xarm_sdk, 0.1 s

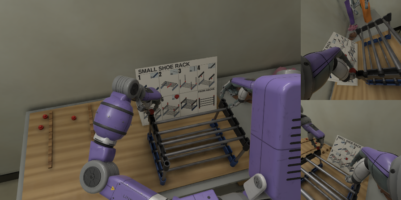R 450 -90 337, 0 33 -95, 98 18 6, 22, tips 14 22 124, 15 73 126, 6 43 74, -10 40 66. L 533 182 251, -2 -1 -100, -41 91 0, 8, tips 15 -30 124, 15 -62 126, 7 -44 63, -10 -42 56. Base. Camera 18 352 982, 60 -19 -77, -26 -96 3
right.set_servo_cartesian([450.4, -90.5, 337.5, 176.2, -18.7, 101.4])
right.set_gripper_position(190)
right.move_thumb(14.5, 21.6, 124.0)
right.move_index(15.0, 73.1, 125.8)
right.move_middle(6.2, 43.1, 73.9)
right.move_ring(-10.0, 40.2, 66.1)
left.set_servo_cartesian([533.1, 182.1, 251.3, 179.7, -1.4, -155.8])
left.set_gripper_position(70)
left.move_thumb(15.0, -30.3, 124.1)
left.move_index(15.2, -62.3, 125.7)
left.move_middle(6.7, -44.0, 63.0)
left.move_ring(-10.1, -42.2, 55.7)
base.move(0.0, 0.0, 0.0)

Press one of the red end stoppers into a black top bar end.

right.set_servo_cartesian([441.8, -108.9, 335.9, 177.9, -7.1, 109.3])
right.set_gripper_position(189)
right.move_thumb(14.6, 21.5, 124.0)
right.move_index(14.9, 72.8, 125.7)
right.move_middle(6.1, 43.2, 74.2)
right.move_ring(-10.0, 40.6, 66.1)
left.set_servo_cartesian([533.5, 182.2, 246.4, 179.3, -1.1, -156.1])
left.set_gripper_position(0)
left.move_thumb(16.1, -43.4, 120.4)
left.move_index(17.4, -46.9, 120.8)
left.move_ring(-10.1, -42.2, 55.6)
